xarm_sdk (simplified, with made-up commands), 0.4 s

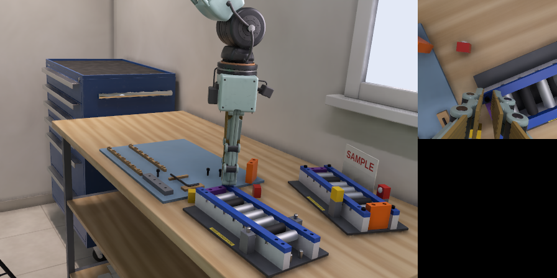R 996 -217 81, 0 0 -100, -52 -85 0, 15. Base. Camera 421 -951 429, 55 79 -27, 83 -56 6
arm.set_servo_cartesian([996.4, -217.4, 80.8, 179.8, 0.0, -31.3])
arm.set_gripper_position(71)
base.move(0.0, 0.0, 0.0)

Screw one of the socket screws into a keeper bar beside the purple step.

arm.set_servo_cartesian([996.6, -217.4, 80.8, 179.9, 0.0, -24.8])
arm.set_gripper_position(0)
base.move(0.0, 0.1, 0.0)
